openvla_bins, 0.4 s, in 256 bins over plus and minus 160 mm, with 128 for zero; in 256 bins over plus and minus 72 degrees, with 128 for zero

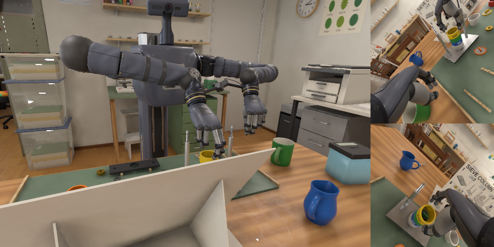R 72 76 624, -1 95 30, 45 27 -85, 63, tips 15 8 124, 24 86 126, 6 86 125, -10 41 63, -21 39 57. L 243 27 812, -2 95 30, -4 -31 95, 11, tips 15 -34 124, 24 -60 126, 6 -60 126, -10 -40 66, -21 -39 59. Base. Camera 411, 2 -95 -31

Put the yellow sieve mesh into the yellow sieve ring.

134 120 105 128 133 130 86 128 141 128 127 114 128 128 114 128 128 128 130 128 128 129 128 128 128 128 128 128 29 128 128 128 128 128 128 128 128 128 128 128 128 128 128 128 128 128 128
